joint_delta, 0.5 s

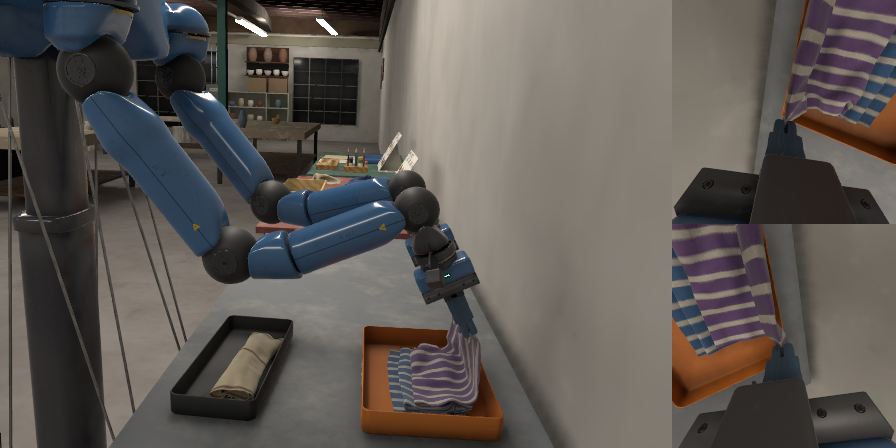R joints 0 30 83 0 -87 -90, 702 -212 960, 45 0 -89, 89 0 45, 2. L joints -22 38 70 -10 -83 -68, 701 1 960, 45 0 -89, -89 0 -45, 3. Torso joints 699. Base. Camera 510 -1145 1342, -4 97 -22, 100 5 4

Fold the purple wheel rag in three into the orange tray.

R499527420498516500498 L507528416513526501503 B500500500
